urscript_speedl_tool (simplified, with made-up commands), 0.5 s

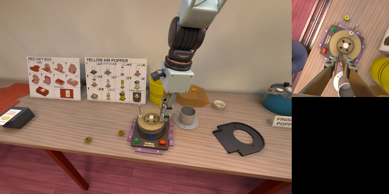R 66 433 413, -14 99 -2, -12 0 99, 14. Base. Camera 545, -2 62 78, 100 3 0

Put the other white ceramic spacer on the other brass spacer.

speedl(in_tool([0.000, 0.001, 0.000, 0.00, 0.00, 0.00]), a=5)
rq_move(220)
set_base([0.000, 0.000, 0.000])
